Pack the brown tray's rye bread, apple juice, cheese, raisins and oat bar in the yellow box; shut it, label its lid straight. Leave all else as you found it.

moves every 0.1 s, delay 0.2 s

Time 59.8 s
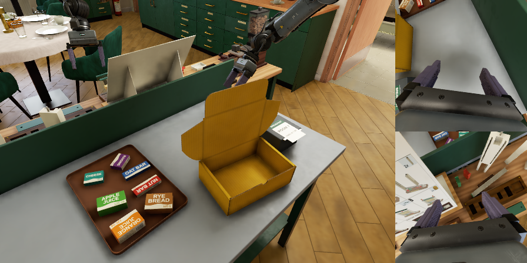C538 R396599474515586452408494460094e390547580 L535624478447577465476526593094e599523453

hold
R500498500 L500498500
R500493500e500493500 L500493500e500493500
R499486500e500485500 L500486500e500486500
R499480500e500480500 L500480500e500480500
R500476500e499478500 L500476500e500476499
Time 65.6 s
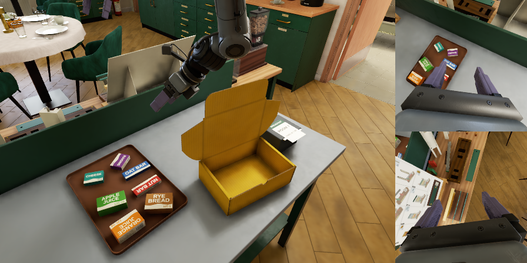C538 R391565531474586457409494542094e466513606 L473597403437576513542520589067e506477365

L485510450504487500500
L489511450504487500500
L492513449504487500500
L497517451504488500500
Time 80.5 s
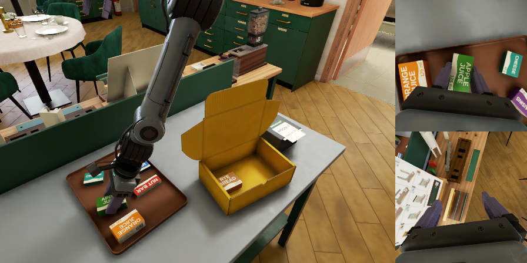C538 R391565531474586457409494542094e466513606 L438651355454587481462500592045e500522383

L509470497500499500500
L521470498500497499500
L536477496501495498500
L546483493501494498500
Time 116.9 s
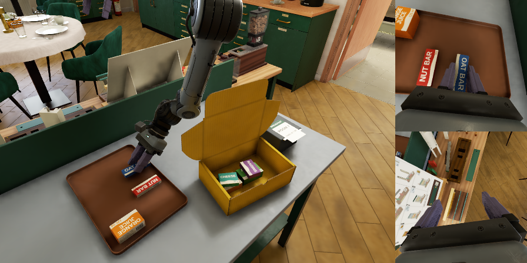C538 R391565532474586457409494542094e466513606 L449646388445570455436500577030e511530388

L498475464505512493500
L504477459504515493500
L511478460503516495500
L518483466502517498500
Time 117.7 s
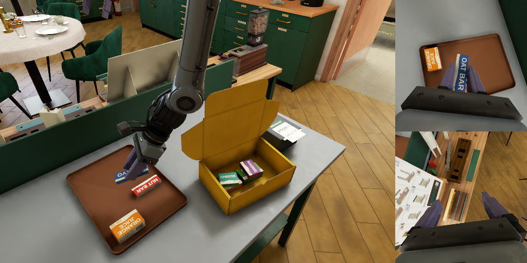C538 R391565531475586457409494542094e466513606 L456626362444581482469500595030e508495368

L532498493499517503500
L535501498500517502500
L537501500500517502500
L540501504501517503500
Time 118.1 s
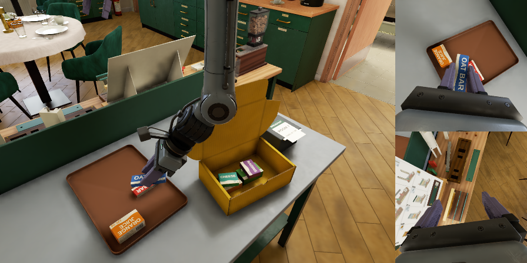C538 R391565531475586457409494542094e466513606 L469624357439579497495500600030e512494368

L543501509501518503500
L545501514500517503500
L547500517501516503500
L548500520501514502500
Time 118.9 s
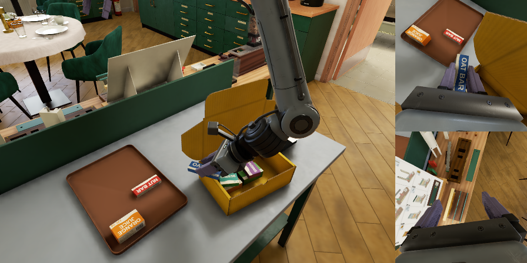C538 R391565531475586457409494542094e466513606 L507624368439574528542500591030e527506373

L523506512501503502500
L512504506
hold
hold
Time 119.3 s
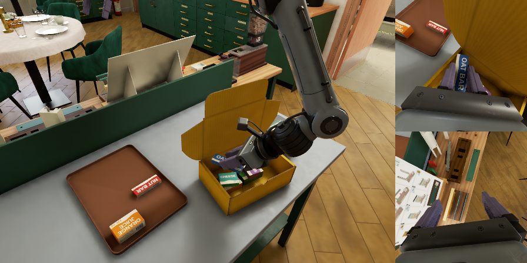C538 R391565532475586457409494542094e466513606 L523626376439571535550500586030e539514380

hold
L500500500
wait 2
L500510500
L499520500
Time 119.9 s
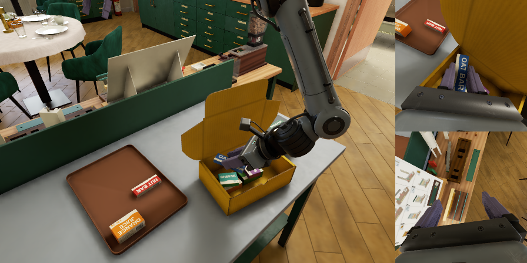C538 R391565531474586457409494542094e466513606 L524627377439571536551500586030e539514380

L499525502500500501500e518530530
L499525500e517533537
L502519499e510528532
L501512499e503518521
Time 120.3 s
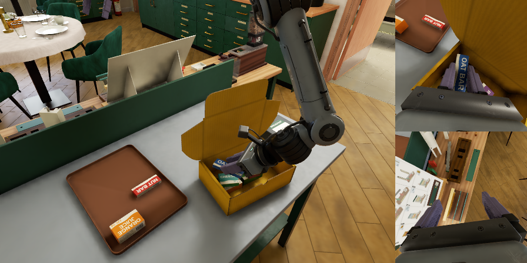C538 R391565531474586457409494542094e466513606 L523634377439570536551500586030e544523388

L500509498e500511513
L500508500e499508510
Le499505506
hold
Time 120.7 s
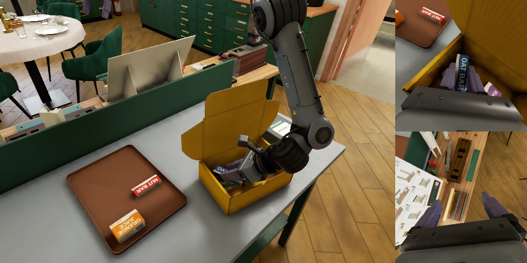C538 R391565531474586457409494542094e466513606 L524640376439570536551500586030e546532399

hold
hold
L500501500500500499515
hold
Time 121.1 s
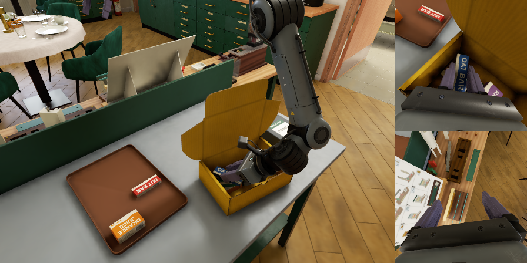C538 R391565531474586457409494542094e466513606 L524641377439570536551500586030e546533401

hold
hold
hold
hold
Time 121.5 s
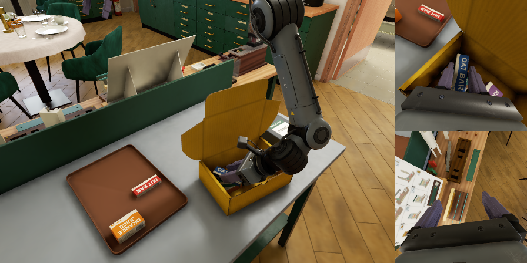C538 R391565531474586457409494542094e466513606 L524641377439571536551500586043e546533400

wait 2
L499488499e500487484
L498474499500500501500e493465460
L502465495499497500500
L505466494499492498500
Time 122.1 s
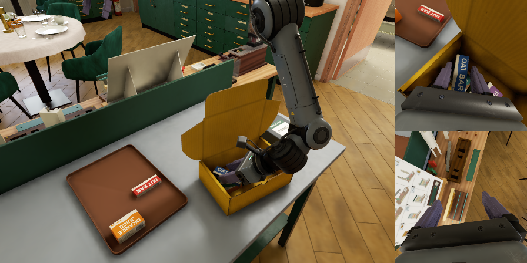C538 R391565532474587457409494542094e466513606 L523640377439571536551500586045e546531398

L507479492499487496500
L506493490498485495500
L506500489498484495500
L506501487499483495500
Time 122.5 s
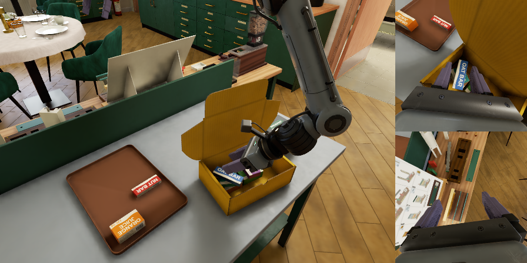C538 R391565531474586457409494542094e466513606 L525627374438573527540500591045e540512379

L507501488499483494500
L507500488499483494500
L506500488499483495500
L507501488500483494500
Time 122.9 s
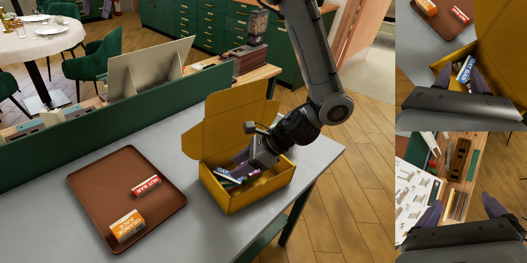C538 R391565531475586457409494542094e466513606 L528627369440579510516500599045e538507376

L507501489501483494500
L507500488500483495500
L509501489500483494500e491493495
L508501489501483494500
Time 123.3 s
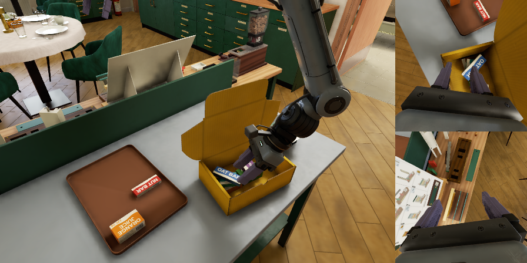C538 R391565531474586457409494542094e466513606 L531627363447585493486500599045e536502373

L507500489502483495500
L508500490502484495500
L506500492502487496500
L504500494501491497500
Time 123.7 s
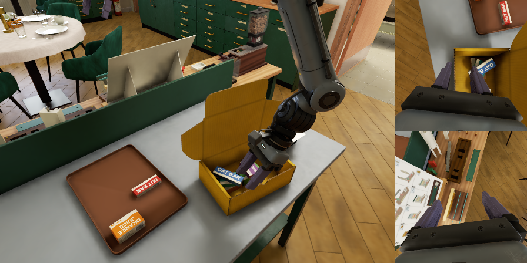C538 R391565531474586457409494542094e466513606 L535628359456588483464500593045e533500371

L503500497500495498500
hold
hold
hold
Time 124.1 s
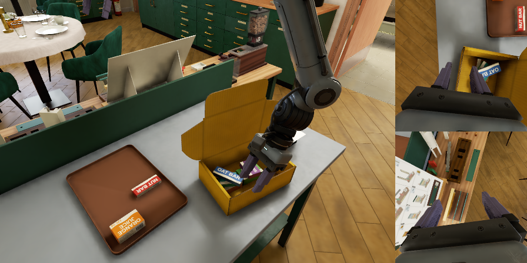C538 R391565531474586457409494542094e466513606 L537628356463590479451500587045e531497370

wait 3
L500508500501500500497
L500515500501500500496
L500518501
L500518500
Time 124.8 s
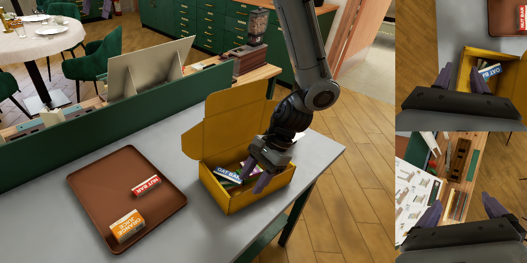C538 R391565531474586457409494542094e466513606 L537630356463591479451500587045e531498370

L501517500
L500515500500500500497
L500509500
L500502500499500500497
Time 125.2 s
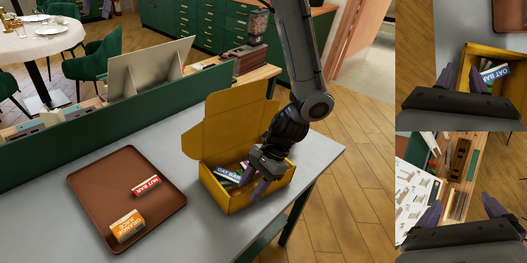C538 R391565531474586457409494542094e466513606 L537638356463591479451500587038e535505374

hold
L500500500500500500497
hold
L500500500500500500497
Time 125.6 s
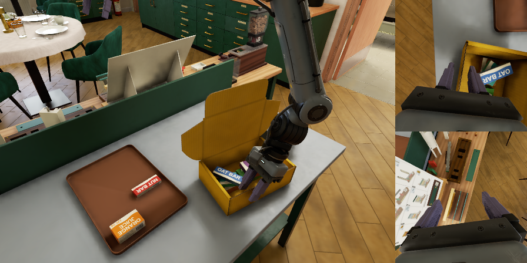C538 R391565531474586457409494542094e466513606 L537639356463590479451500587032e536507375

hold
L500500500500500500497
hold
L500500500500500500497
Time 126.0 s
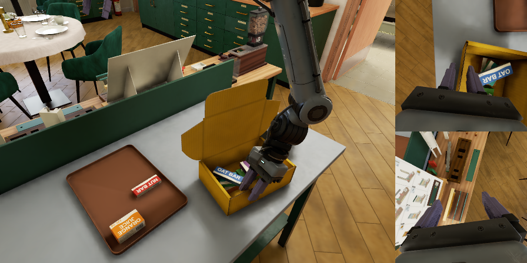C538 R391565531474586457409494542094e466513606 L537639356463590479451500587026e536507375

hold
L500500500500500500497
hold
L500500500500500500497
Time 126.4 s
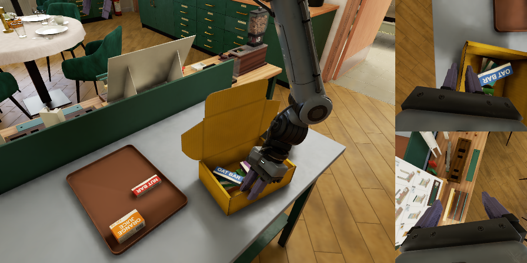C538 R391565531474586457409494542094e466513606 L537639356463590479451500587020e536507375

hold
L500500500500500500497
hold
L500500500500500500497
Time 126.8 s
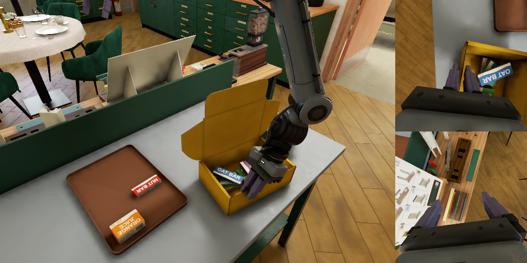C538 R391565531474586457409494542094e466513606 L537639356463590479451500587014e536507375

hold
L500500500500500500497
hold
L500500500500500500497
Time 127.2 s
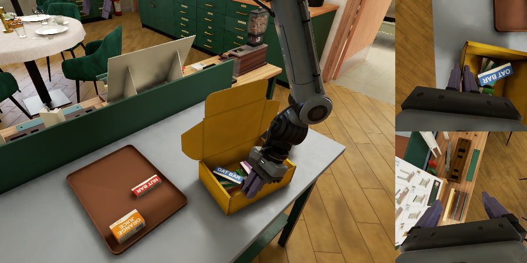C538 R391565531474586457409494542094e466513606 L537639356463590479451500587005e536507375

hold
hold
hold
L503500500500497500500
L505500500500494500507
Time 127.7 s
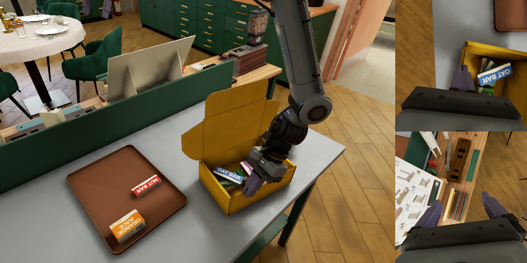C538 R391565531474586457409494542094e466513606 L537639356463590479451500587002e536507375

L508500501500490500500
L510500502500486500500
L513500502500483500500
L514500503500482500500
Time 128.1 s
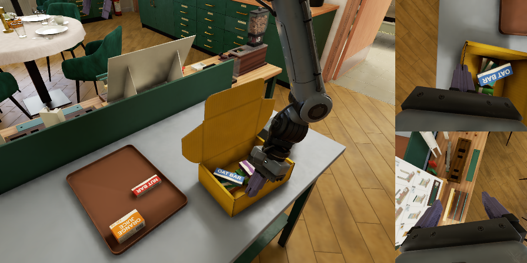C538 R391565531474586457409494542094e466513606 L539639356466590475441500581002e537506375

L514500505500482500500
L515500506500482499500
L513500507501482500500
L513500507501481500500
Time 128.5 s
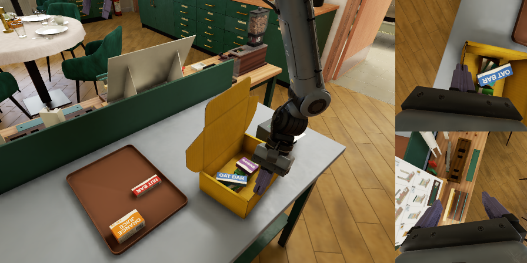C538 R391565531474586457409494542094e466513606 L546639358474590466421500562003e539506375

L513500509501481500500
L512500510501482499500
L512500511501483499500
L512500512501482500500
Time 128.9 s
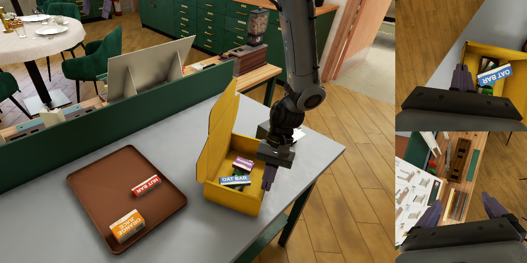C538 R391565531474586457409494542094e466513606 L551639362484590460407500537003e540505375

L511500513501482500500
L509500514501482500500
L509500515501482500500
L508500516501482500500e494499498
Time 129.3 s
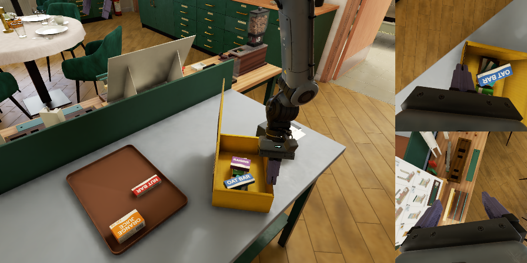C538 R391565531474586457409494542094e466513606 L556639367495590457401500510003e542504376

L507500516501482500500e490500497
L505500515501482500500
L505500516501482499500
L505500518501482500500e498499499
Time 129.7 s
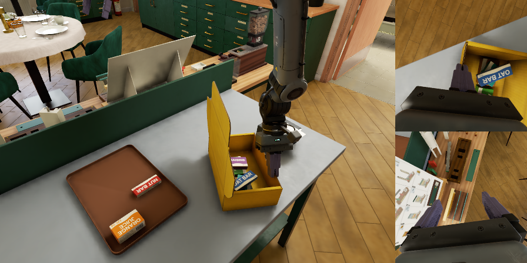C538 R391565531474586457409494542094e466513606 L559639374507590458402499482003e540504375

L503500516501484500500e494501498
L501500513501487500500e495499498
L500500509501490500500
L500500506501494500500
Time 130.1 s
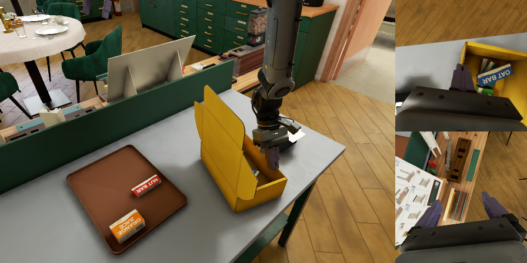C538 R391565531474586457409494542094e466513606 L561639381518590461409500458003e540504375

L501500503501497501500
hold
L500500501
L500500501501500500500
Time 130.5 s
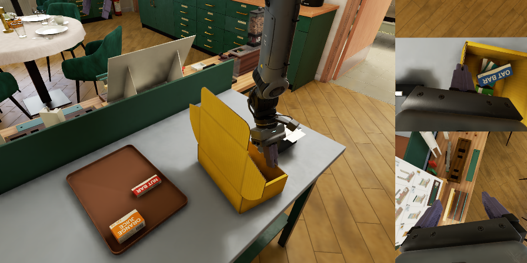C538 R391565531474586457409494542094e466513606 L561639383521590462413500451003e539504375

hold
hold
L500500500501500500525
hold
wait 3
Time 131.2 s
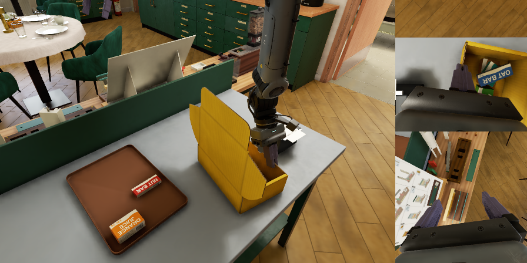C538 R391565531474586457409494542094e466513606 L561639384521590463413500451003e539504375

hold
hold
hold
hold
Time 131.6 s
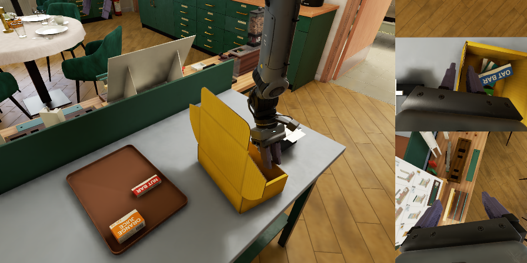C538 R391565531474586457409494542094e466513606 L561639384521591463413500451028e539504375

hold
L500489500e490492494
L500477500e481483488
L499474499e478483488
L501478501e479487491
L500487501
